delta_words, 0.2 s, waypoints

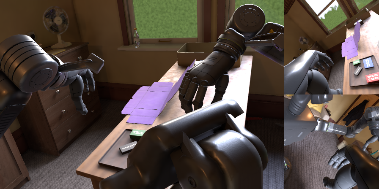R 111 280 454, -17 98 -11, -82 -21 -53, 31, tips 16 24 124, 20 70 126, 4 70 125, -13 70 122, -28 73 110. L -168 240 514, 3 94 34, -6 34 -94, 62, tips 15 -9 124, 21 -86 125, 4 -85 125, -12 -86 122, -27 -88 109. Base. Camera 1446, -5 43 90, 99 12 0

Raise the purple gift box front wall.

R right 1 tipaway 0 open 1t500500500i500500500m500500500r500500500l500500500 L right 1 tipaway 0t500500500m500499500r500500500l500500500 B505514475
